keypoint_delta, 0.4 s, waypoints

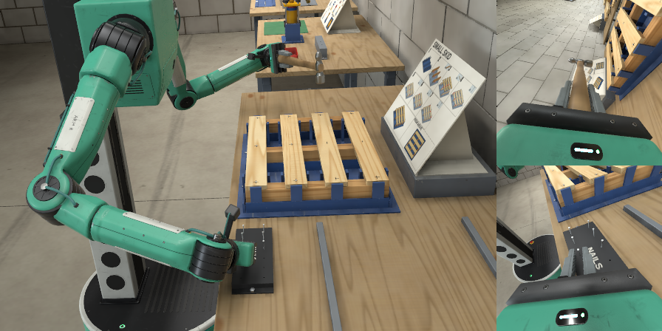R -60 712 1014, 24 46 85, 96 1 -27, 14. L 117 528 1903, 39 -14 -91, 6 99 -13, 32. Base. Camera 749, -3 45 89, 100 6 0

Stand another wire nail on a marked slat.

R499504500501500499501500499 L500502499498461505501525497
